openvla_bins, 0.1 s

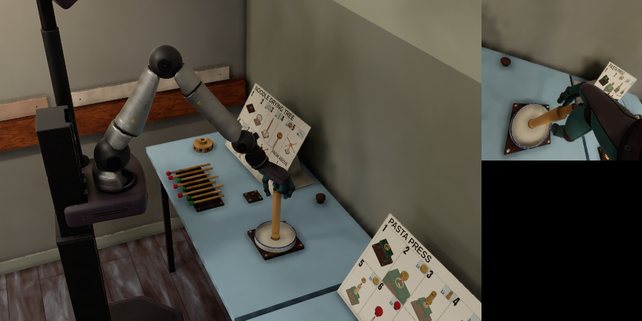R 124 111 1896, 1 83 55, 99 6 -10, 42, tips 14 18 124, 24 75 125, 6 75 125, -10 41 63, -22 40 58. Base. Camera 2115, 0 -83 -55

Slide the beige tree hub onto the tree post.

128 122 124 128 128 128 111 128 128 128 128 128 128 128 128 128 128 128 129 128 128 128 128 128 128
